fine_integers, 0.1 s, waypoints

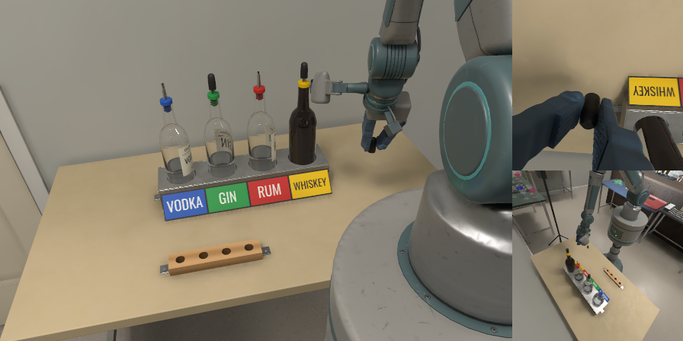R 521 -119 188, 29 -8 -95, 31 95 2, 16. Base. Camera -203 285 717, 79 -14 -60, -21 -98 -5
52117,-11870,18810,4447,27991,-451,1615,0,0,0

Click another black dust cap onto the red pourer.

56334,-5943,26136,3519,28083,-165,1034,-13,24,1
